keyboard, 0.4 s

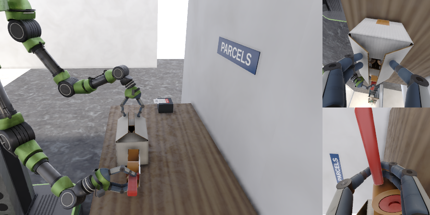R -97 619 646, 99 6 15, -4 98 -17, 16, tips 0 -15 145, 12 17 146, -12 18 146. L -148 548 1054, -4 90 -43, 99 10 13, 60, tips 0 39 145, 12 -38 147, -12 -37 147. Base. Camera 744, 1 43 90, 100 -3 0

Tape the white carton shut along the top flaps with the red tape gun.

R> x15 L> a1 f20
